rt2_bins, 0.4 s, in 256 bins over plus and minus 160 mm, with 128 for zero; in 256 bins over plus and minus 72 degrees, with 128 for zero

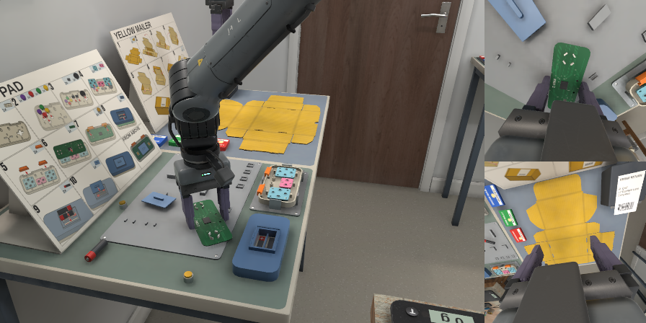R 370 -268 257, 0 0 -100, 0 -100 0, 94. L 232 331 14, -4 -3 -100, -83 -56 5, 58. Base. Camera 9 964 470, 21 -87 -45, -97 -24 0

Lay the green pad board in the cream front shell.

0 128 128 128 128 128 128 0 128 128 133 128 128 128 109 128 128 128
